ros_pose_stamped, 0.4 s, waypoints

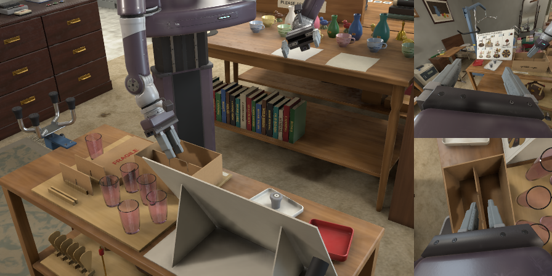R 477 -236 109, 43 25 -87, 51 -86 0, 24. L 349 253 303, 83 -56 -7, -54 -76 -37, 94. Base. Camera 1592 -536 796, -82 30 -49, 37 93 -5
right_pose: {position: {x: 0.4773, y: -0.2357, z: 0.1092}, orientation: {x: -0.931, y: -0.257, z: -0.249, w: 0.068}}
right_gripper: {position: 0.0244}
left_pose: {position: {x: 0.3489, y: 0.2526, z: 0.3032}, orientation: {x: 0.647, y: -0.342, z: 0.678, w: 0.072}}
left_gripper: {position: 0.0940}
base: {forward: 0.0000, left: 0.0000, turn_left: 0.000}

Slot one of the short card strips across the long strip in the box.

right_pose: {position: {x: 0.4378, y: -0.3788, z: 0.1190}, orientation: {x: -0.932, y: -0.257, z: -0.246, w: 0.070}}
right_gripper: {position: 0.0204}
left_pose: {position: {x: 0.3490, y: 0.2514, z: 0.3034}, orientation: {x: 0.647, y: -0.342, z: 0.678, w: 0.071}}
